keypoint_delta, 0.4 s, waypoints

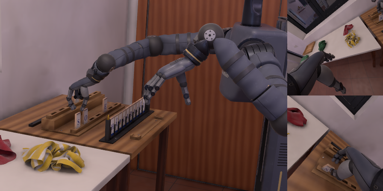R -230 547 1842, -2 100 1, -94 -3 34, 22, tips 15 29 124, 24 65 125, 6 65 125, -10 40 66, -21 39 60. L 93 361 1342, 0 100 0, 100 0 3, 96, tips 15 12 123, 21 -106 124, 4 -106 125, -13 -107 122, -28 -104 102. Base. Camera 654, 2 25 97, 100 -6 0

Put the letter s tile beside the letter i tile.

R500504501500500499500500499t500500500m500499500r500500500l500500500 L500500500 B500500500
